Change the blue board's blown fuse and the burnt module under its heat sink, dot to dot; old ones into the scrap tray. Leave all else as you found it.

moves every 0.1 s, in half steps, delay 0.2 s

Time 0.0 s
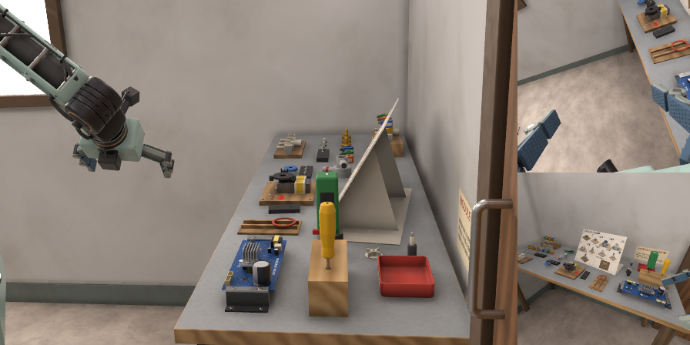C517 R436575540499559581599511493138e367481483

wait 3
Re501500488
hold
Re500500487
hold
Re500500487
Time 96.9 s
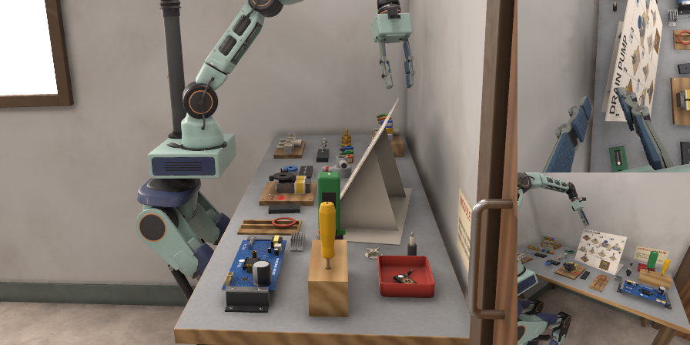C517 R596556665505589454401499487046e509499725

B502529500
B502526500
B501523500
B501520500
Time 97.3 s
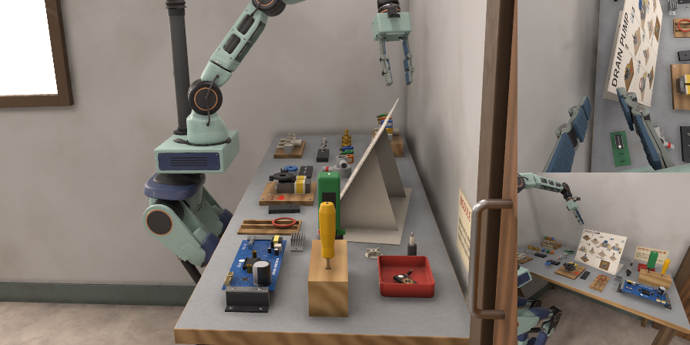C517 R599555681505589454401499487046e511499738

B501517500
B501514500
B501511500
B500508500
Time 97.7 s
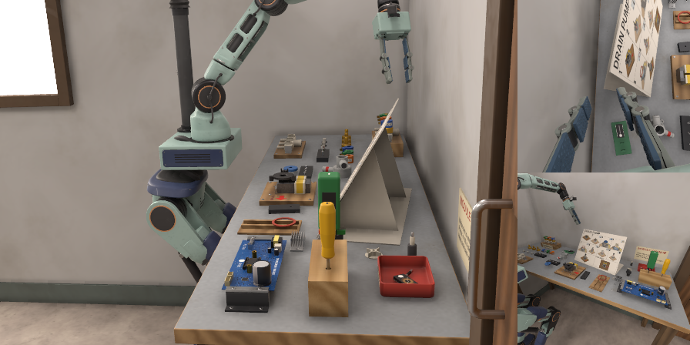C517 R600555689505589454401499487046e513499747

B500504500
hold
hold
hold
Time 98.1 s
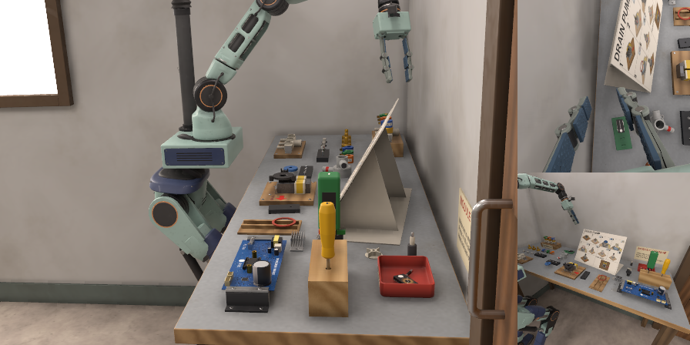C517 R601555693505589454401499487046e514499750

hold
R498512510500502500500
R497526520
R495542534497504499500
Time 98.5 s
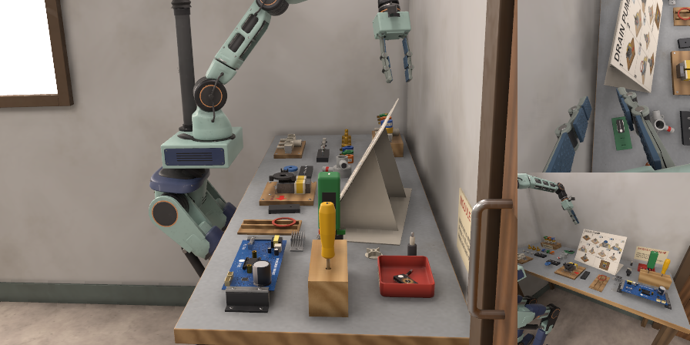C517 R601555693505589454401499487046e514499750

R493556547497506499500
R488570558496508500500
R481576559495508498500
R478578557496506497500
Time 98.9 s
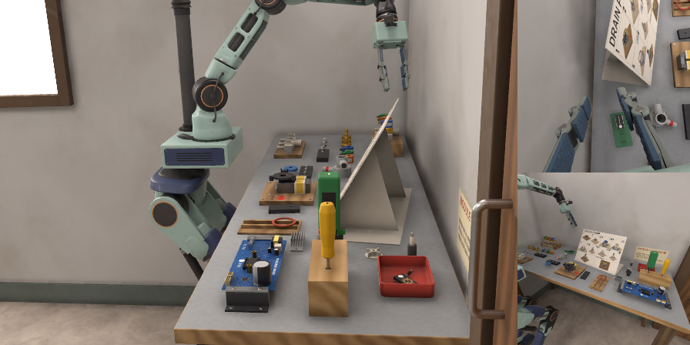C517 R600562698504588453401499490046e513499754

R479570545497506499500
R485570528
R495568512
R498570501
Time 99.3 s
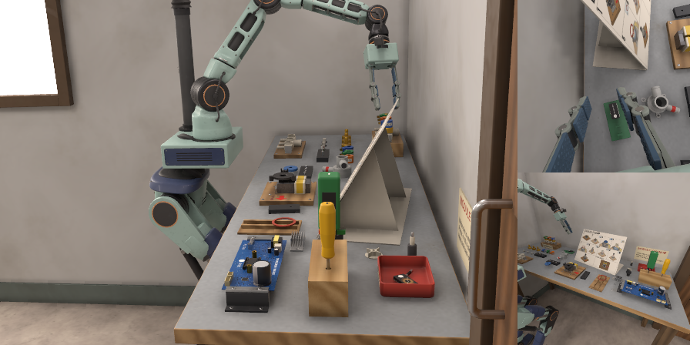C517 R596580711502586450400500496046e511499761

R500568500e520518512
R498570501e521520514
R501568502e522522511
R500568500e523522509
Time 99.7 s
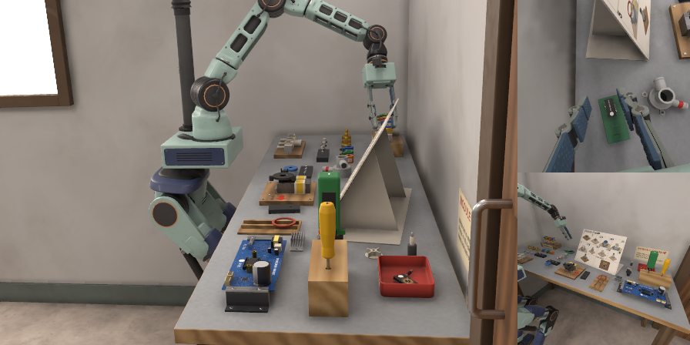C517 R595596712502586450400500497046e515502764

R500564500e522522507
R498554501e519520506
R500538500e514514504
R500520500
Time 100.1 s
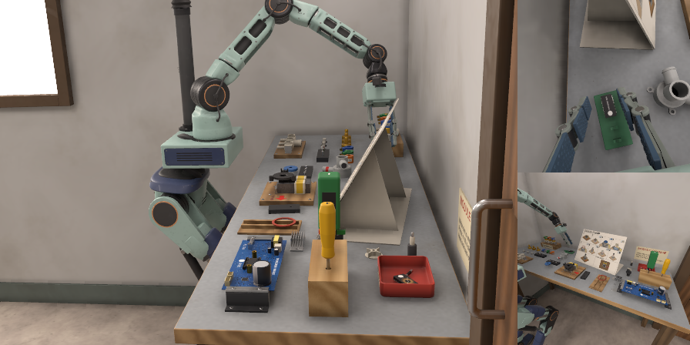C517 R595610713501586450400500496046e520507766

hold
hold
hold
R500514500
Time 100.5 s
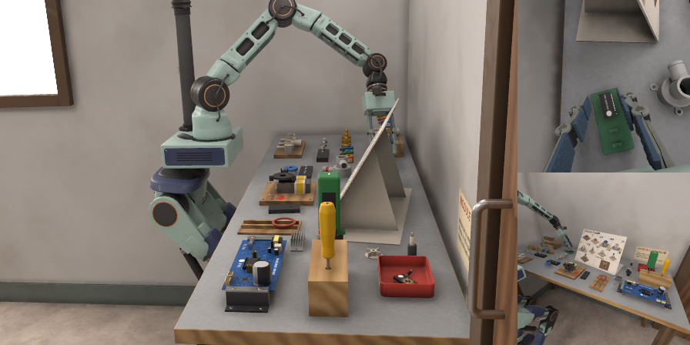C517 R595616713502586450400500496046e522509767

R501528497502500499493
R501536497
R499536498500498500500
R500530500
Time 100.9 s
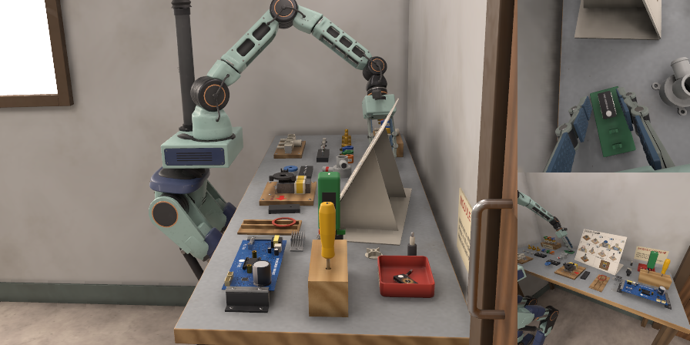C517 R596620712502587450400500497041e523510767

R500522500
R502512499
hold
hold
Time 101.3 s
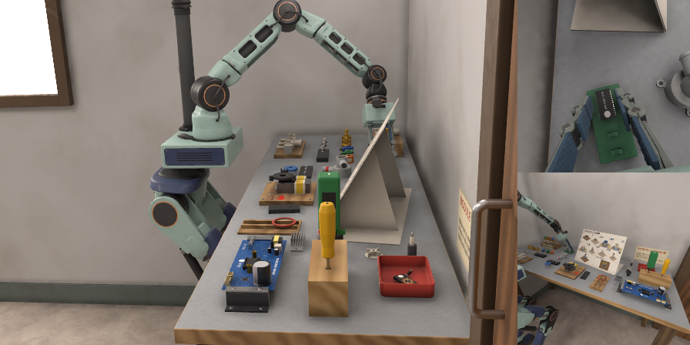C517 R596626712502587450400500495039e526513767

R500498500500500500461
hold
R500500500
hold
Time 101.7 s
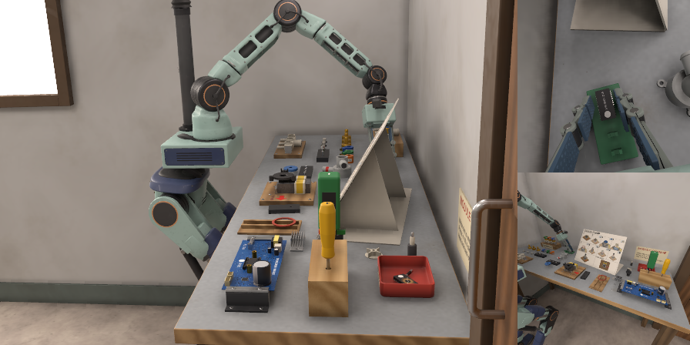C517 R596626712502587450400500496031e526514767

hold
hold
hold
hold
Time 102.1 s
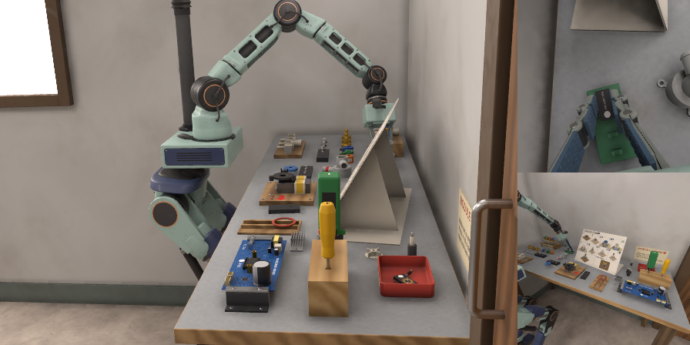C517 R596626712502587450400500496023e526514767

R498488501
R498474501
R500456500
R500444500
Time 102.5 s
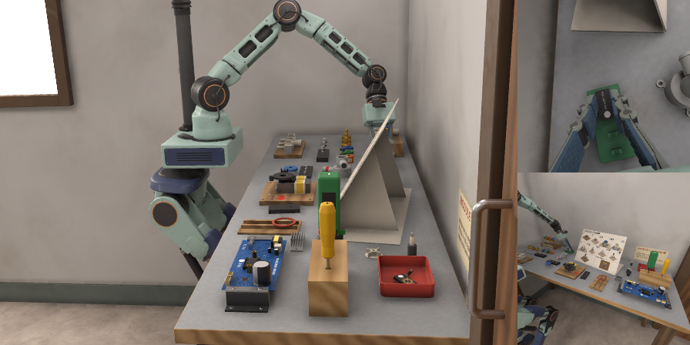C517 R595624712502587450400500495022e526513767

R496434497
R490430494500502500500
R471436488e460466496
R451442480498502501500e451460496
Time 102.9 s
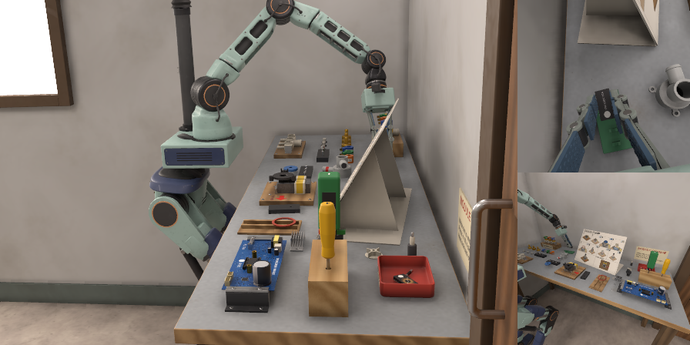C517 R595611712503587450400500496022e521507765

R429452472498504501500
R413460464498506501500
R414468466498506501500
R422472471
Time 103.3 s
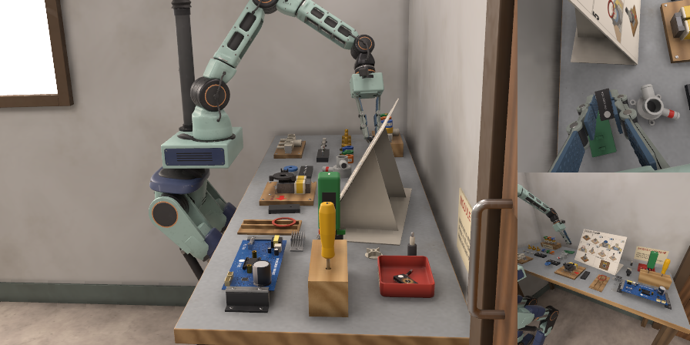C517 R583600707502587450400501498022e509498763

R443480478498504501500
R461486482
R480492492
hold
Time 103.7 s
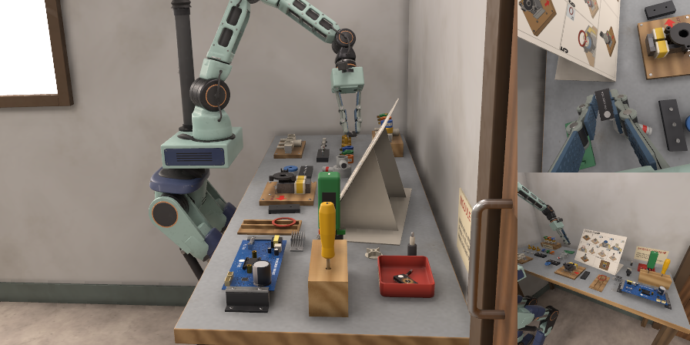C517 R568594701501586449400501501022e496490759

hold
hold
hold
hold
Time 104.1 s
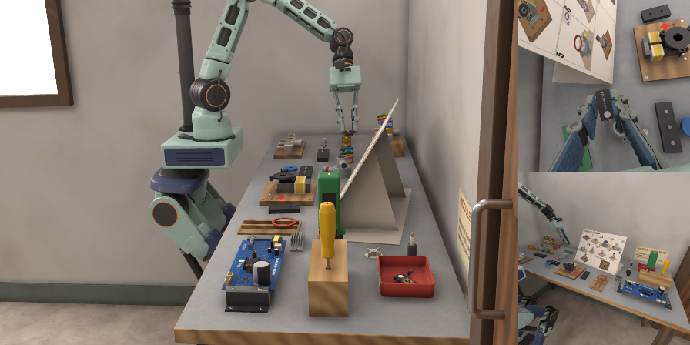C517 R566594701500586449400501501022e494489758

B500499500
B499496500
B499493500
B498491500
B498488500
B497485500
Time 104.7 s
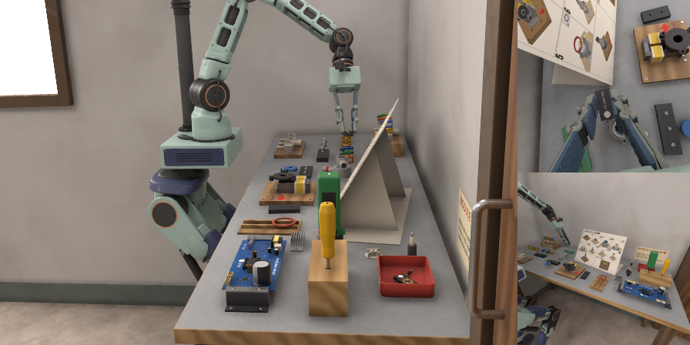C517 R566594699500586449400501501022e493489757

B496483500
B496481500
B496479500
B495476500
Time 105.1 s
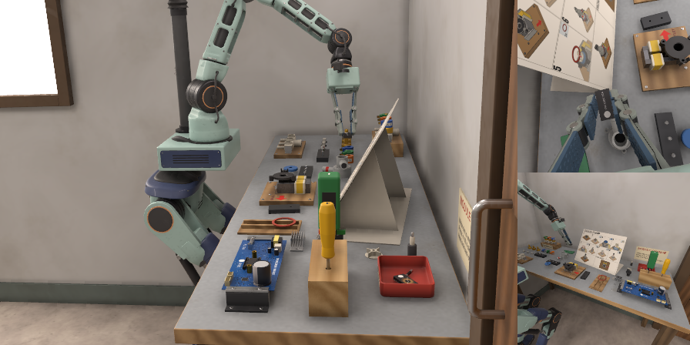C517 R563594693500586449400501501022e491489751

B495474500
B494472500
B494470500
B493468500
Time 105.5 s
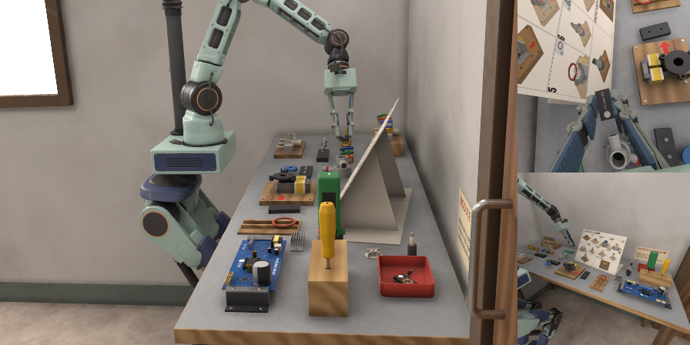C517 R560594684500586449400501501022e488489741

B493467500
B493465500
B493464500
B493463500
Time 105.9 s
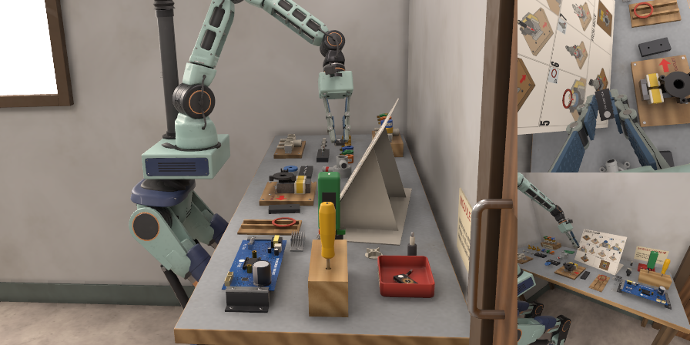C517 R555594671500586449400501501022e483489728

B492462500
B492461500
B492461500
B492460500
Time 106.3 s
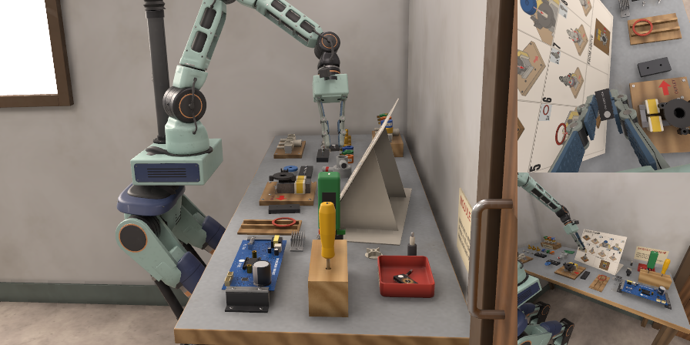C517 R550594658500586449400501501022e477489713

B492460500
B492459500
B492461500
B492461500
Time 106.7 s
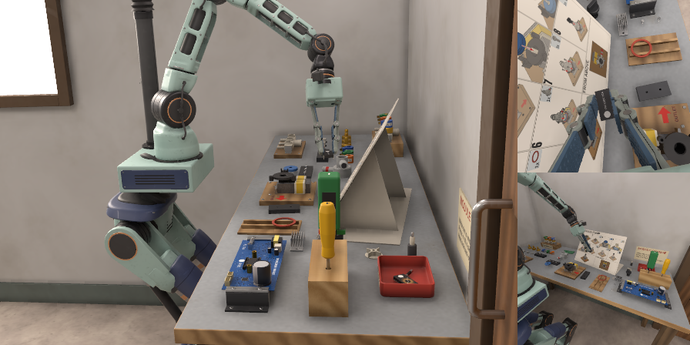C517 R543594639500586449400501501022e471489696

B492461500
B492461500
B492462499
B492463499
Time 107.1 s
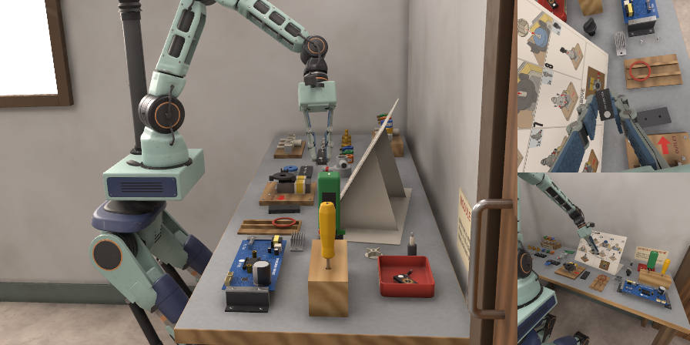C517 R538594625500586449400501501022e465489680

B493464500
B493466501
B494468500
B494469500
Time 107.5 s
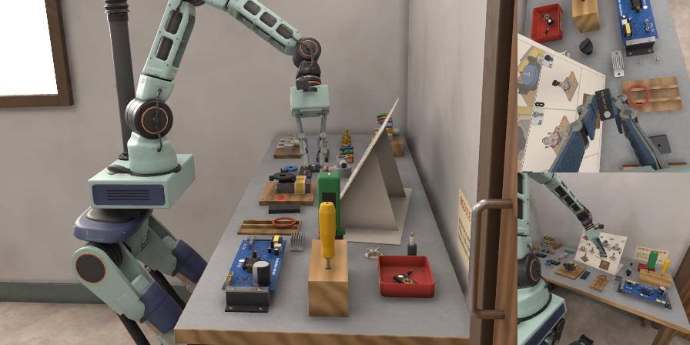C517 R531594607500586449400501501022e459489664

B494471500
B494472500
B495474500
B495476500
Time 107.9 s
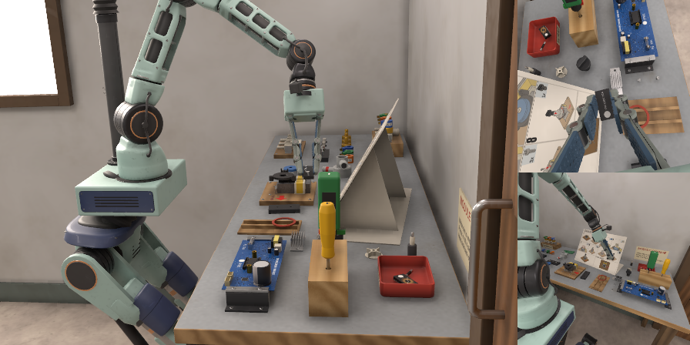C517 R527594595500586449400501501022e454489651

B496479500
B496482500
B497484500
B497486500
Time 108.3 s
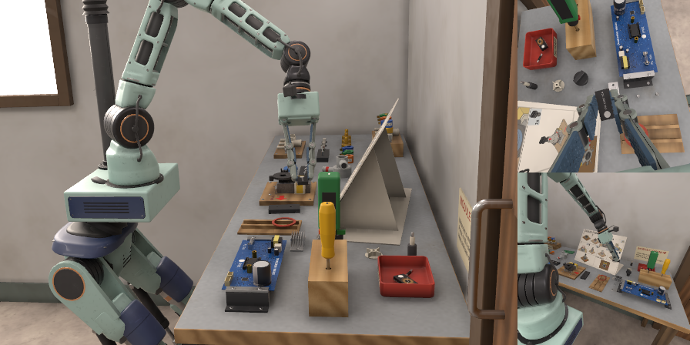C517 R523594585500586449400501501022e450489641

B498489500
B498492500
B499494500
hold
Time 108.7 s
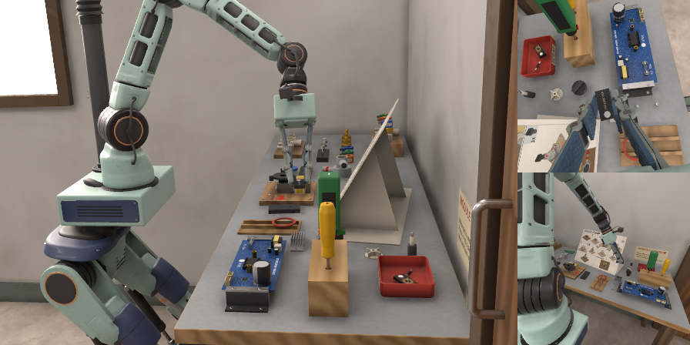C517 R520594578500586449400501501022e448489636

hold
hold
R500500500
hold
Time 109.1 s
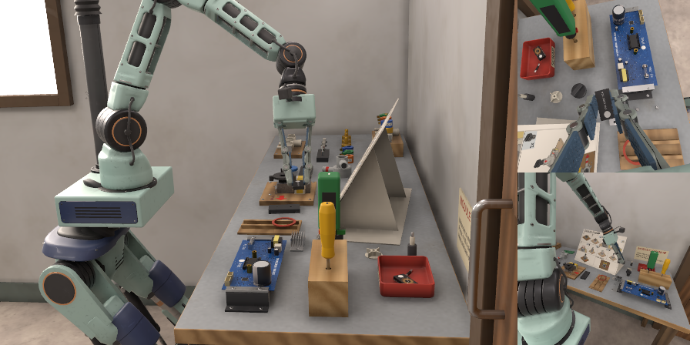C517 R520594576500586449400501501022e448489634

hold
R495498487
R490496472500502500500
R480494454500504500500
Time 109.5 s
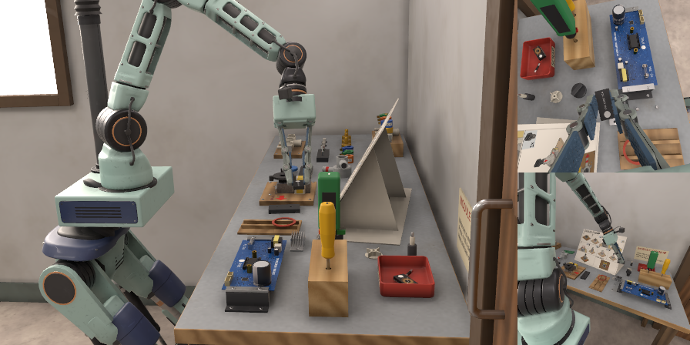C517 R520594577500586449400501501022e448489634

R475496439500506500500
R465502424500508500500
R458512416498508501500
R452522417498508501500
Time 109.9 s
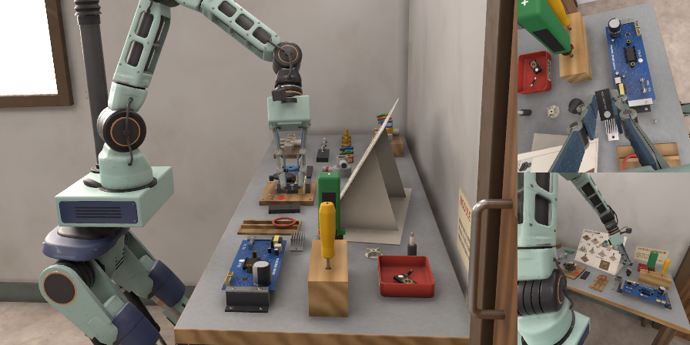C517 R515593565498586449400501505022e447488631

R448532423500508500500
R447542429502506499500
R445550434500506500500
R452552446500506500500
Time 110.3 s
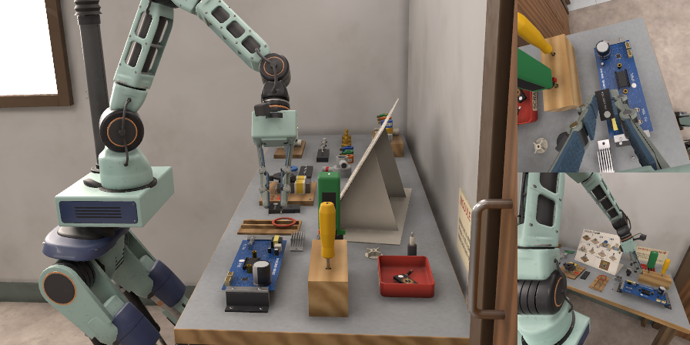C517 R506597550495586449400500510022e449488626

R459546461502504499500
R470536473502504499500
R478524480e520510494
R491512491
